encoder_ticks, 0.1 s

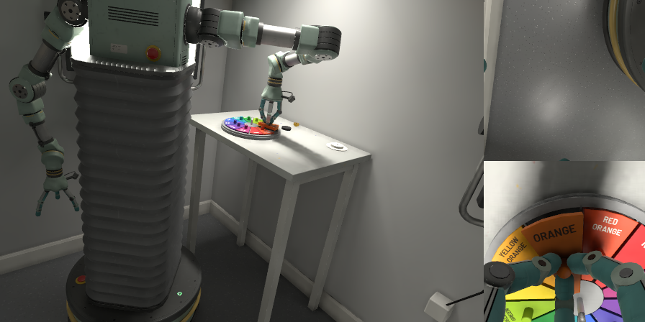R joints 63 95 -88 128 -127 82 76, 266 -459 918, 0 0 -100, -44 90 0, 7, tips 0 -12 146, 10 6 146, -10 6 145. L joints 7 42 -90 58 -164 20 -25, 106 387 456, 0 0 -100, 0 -100 0, 142, tips 0 82 147, 71 -41 147, -71 -41 147. Torso joints 431. Base. Camera -1107 -372 1288, 92 0 -38, 5 -99 13
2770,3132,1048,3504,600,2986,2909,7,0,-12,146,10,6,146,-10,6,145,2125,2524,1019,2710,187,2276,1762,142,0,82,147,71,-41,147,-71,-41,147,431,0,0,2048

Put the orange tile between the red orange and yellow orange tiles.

2759,3124,1037,3494,595,2963,2907,0,0,0,140,-5,-3,136,4,-3,136,2125,2524,1019,2710,186,2276,1762,142,0,82,147,71,-41,147,-71,-41,147,431,0,0,2048
